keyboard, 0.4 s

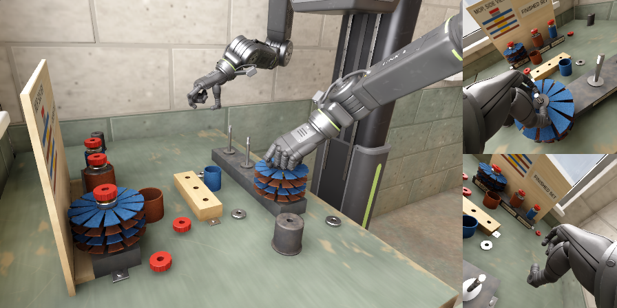R -71 206 795, -16 98 -8, -88 -18 -43, 26, tips 13 13 90, 13 66 91, 5 37 62, -8 34 55, -18 33 50. L 118 266 566, -12 94 31, 92 -1 39, 16, tips 13 -19 91, 14 -58 92, 5 -38 53, -9 -35 47, -18 -35 43. Base. Camera 358, 1 39 92, 100 -4 0

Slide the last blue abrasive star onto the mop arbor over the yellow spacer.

L> d1 r8 s1 x15 thumb 0 3 1 index -1 -5 2
